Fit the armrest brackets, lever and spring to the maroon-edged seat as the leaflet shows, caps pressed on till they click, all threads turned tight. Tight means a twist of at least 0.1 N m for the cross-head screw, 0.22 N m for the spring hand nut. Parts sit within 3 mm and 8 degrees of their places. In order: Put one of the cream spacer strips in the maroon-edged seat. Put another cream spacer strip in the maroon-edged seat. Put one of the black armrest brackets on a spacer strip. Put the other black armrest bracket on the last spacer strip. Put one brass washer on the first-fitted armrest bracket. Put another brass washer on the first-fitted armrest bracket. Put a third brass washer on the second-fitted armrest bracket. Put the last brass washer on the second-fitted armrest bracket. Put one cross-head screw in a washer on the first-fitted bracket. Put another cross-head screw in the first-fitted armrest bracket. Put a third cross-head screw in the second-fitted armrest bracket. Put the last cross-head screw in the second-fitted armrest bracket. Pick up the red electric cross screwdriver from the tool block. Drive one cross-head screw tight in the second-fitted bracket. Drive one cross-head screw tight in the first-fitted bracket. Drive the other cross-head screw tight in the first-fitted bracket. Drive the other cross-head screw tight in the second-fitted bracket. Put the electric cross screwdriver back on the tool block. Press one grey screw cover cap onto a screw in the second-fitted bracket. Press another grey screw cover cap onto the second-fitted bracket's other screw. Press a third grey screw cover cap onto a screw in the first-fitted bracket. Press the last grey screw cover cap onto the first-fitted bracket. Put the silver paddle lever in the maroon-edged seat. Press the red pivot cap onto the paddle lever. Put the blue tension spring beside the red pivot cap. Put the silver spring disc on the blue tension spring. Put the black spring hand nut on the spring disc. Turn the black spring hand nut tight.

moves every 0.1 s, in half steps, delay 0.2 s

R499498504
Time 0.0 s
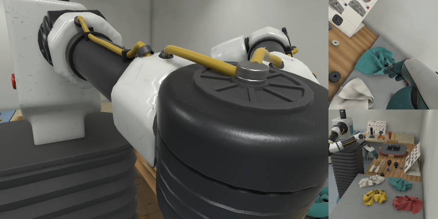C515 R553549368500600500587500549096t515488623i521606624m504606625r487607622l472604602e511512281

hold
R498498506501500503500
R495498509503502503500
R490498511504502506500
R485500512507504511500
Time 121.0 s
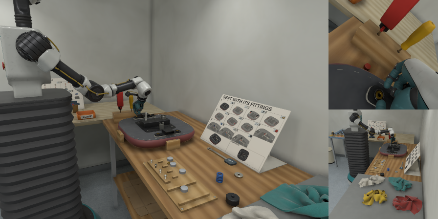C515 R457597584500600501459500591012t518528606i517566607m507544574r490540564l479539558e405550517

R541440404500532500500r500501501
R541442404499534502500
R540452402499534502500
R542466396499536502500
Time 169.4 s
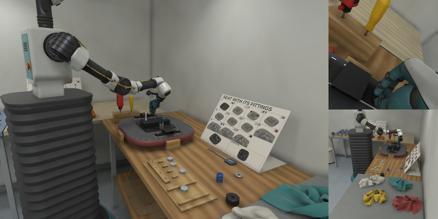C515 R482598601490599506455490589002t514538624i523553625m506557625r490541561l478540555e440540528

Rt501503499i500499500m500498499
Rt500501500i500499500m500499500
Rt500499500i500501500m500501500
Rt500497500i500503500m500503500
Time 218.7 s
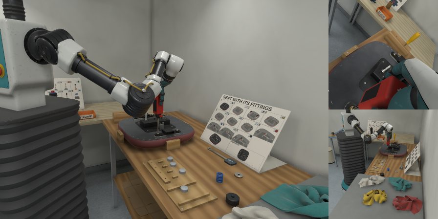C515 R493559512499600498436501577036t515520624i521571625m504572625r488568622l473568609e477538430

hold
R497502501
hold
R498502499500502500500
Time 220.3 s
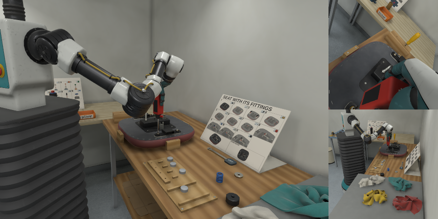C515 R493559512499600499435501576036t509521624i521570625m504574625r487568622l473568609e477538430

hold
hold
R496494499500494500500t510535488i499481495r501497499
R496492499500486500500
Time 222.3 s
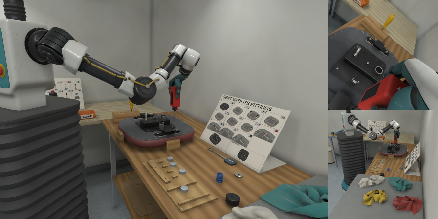C515 R518552525498600498454501589036t517522624i520572625m504573625r487565621l473568609e477532459

hold
hold
hold
R498508499502500501500t499533488i500478494r501500500
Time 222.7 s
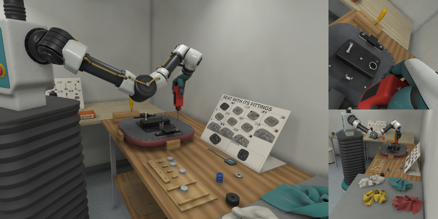C515 R520551526499600498457501590036t517522624i520572625m504573625r487565621l473568609e477532459

R500518500
R499522497501500503500
R498516499
R496508499i499479494m500487496r501497499
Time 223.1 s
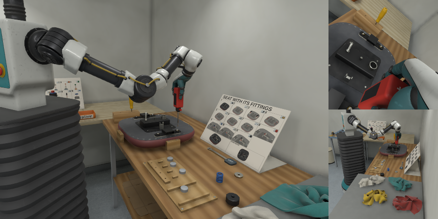C515 R520554526499600499457500590036t515522624i521572626m504573625r487566622l473568609e477533458

hold
hold
hold
hold
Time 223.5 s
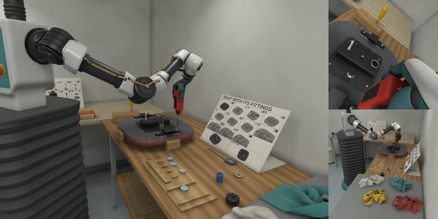C515 R520557526498600499456500590036t514522624i521572626m504573625r487566622l473568609e476534458

R496496499
R496502499t503533489
R494510498
R494512498
R496514499
hold
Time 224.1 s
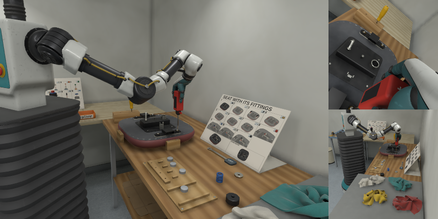C515 R520558526498600499456500590036t515522624i521572625m504573625r487566621l473568609e476534458

R498510499
hold
hold
hold
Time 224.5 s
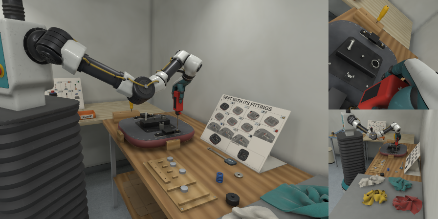C515 R520558526498600500456500590036t515522624i521572625m504573625r487566621l473568609e476534458

R496508499500502500500
hold
hold
hold
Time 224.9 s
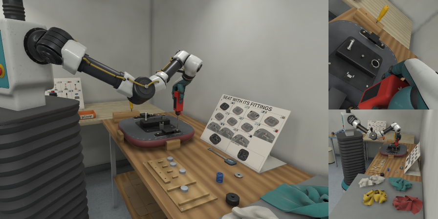C515 R520558526499600500457499590036t515522624i521572625m504573625r487566621l473568609e476535457

R496508499
hold
R496508499
hold
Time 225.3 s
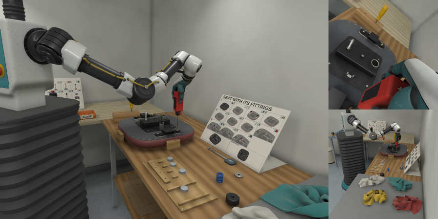C515 R520559526499600500457499590036t515522624i521572625m504573625r487566621l473568609e476535457

hold
R496508499
hold
R496508499
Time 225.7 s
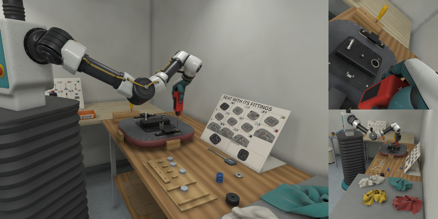C515 R520559526499600500457499590036t515522624i521572625m504573625r487566621l473568609e476535457

hold
hold
hold
R496506499497502501500
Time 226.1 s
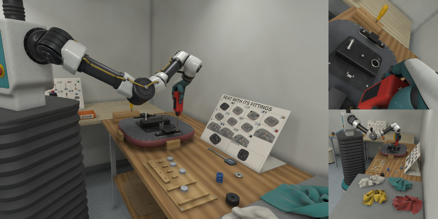C515 R520559526499600500457499590036t515522624i521572625m504573625r487566621l473568609e476535457

hold
R496504499
R498504499500500500500
hold
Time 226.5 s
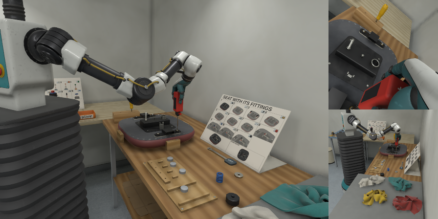C515 R520559526498600499458500591036t515522624i521572625m504573625r487566621l473568609e476535457

R497502497t504533489
hold
hold
R496502499500502500500
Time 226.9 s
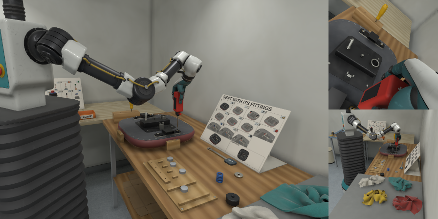C515 R520559526498600500458500591036t516522624i521572625m504573625r487565621l473568609e476535457

hold
hold
hold
R496504499
